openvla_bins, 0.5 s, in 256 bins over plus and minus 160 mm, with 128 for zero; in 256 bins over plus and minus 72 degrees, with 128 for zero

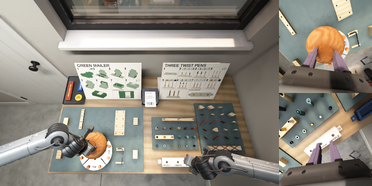R 280 390 740, 0 36 93, 89 43 -17, 27. L -276 294 729, 0 36 93, 81 55 -21, 49. Base. Head 0 69. Camera 1812, 0 -36 -93

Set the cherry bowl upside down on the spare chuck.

128 128 128 128 128 128 74 130 159 129 128 125 120 106 128 128 128 128 128
